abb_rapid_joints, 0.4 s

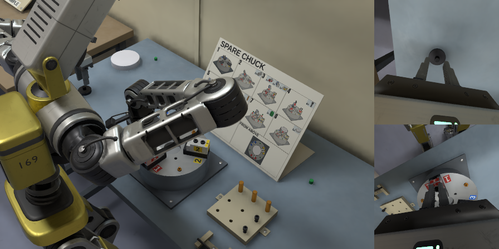R joints 118 26 -113 140 -81 64 109, 238 -78 141, 0 1 -100, 2 100 1, 10. L joints 100 104 -115 119 -100 78 -154, 272 455 57, 0 0 -100, 16 -99 0, 34. Torso joints 414. Base. Camera -145 -853 1032, 41 61 -68, 82 -57 -1
T_ROB_R: MoveAbsJ [117.8,25.8,-113.1,140.4,-81.0,64.5,108.7], vmax, fine, tool0;
T_ROB_R: g_MoveTo 10.3;
T_ROB_L: MoveAbsJ [100.0,104.0,-115.1,119.0,-99.9,78.1,-154.0], vmax, fine, tool0;
T_ROB_L: g_MoveTo 33.9;
Set_torso [414.2];
Set_base [0.0,0.0,0.0];

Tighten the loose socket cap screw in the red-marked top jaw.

T_ROB_R: MoveAbsJ [120.5,23.5,-115.1,139.6,-79.6,61.6,155.8], vmax, fine, tool0;
T_ROB_R: g_MoveTo 0.0;
T_ROB_L: MoveAbsJ [100.1,104.1,-115.0,119.1,-99.9,78.2,-154.0], vmax, fine, tool0;
Set_base [-0.2,0.0,0.0];
